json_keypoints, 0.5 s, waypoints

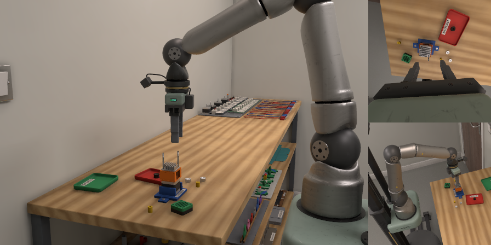R 446 36 168, 1 0 -100, 22 -98 0, 54. Camera 59 998 414, 35 -92 -20, -93 -36 0
{"arm": {"points": [445.3, 36.4, 287.6, 437.9, 72.8, 167.6, 454.3, 0.1, 167.6]}}

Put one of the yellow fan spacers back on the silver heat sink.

{"arm": {"points": [409.5, -25.8, 193.5, 395.3, -6.3, 73.5, 423.7, -45.1, 73.5]}}
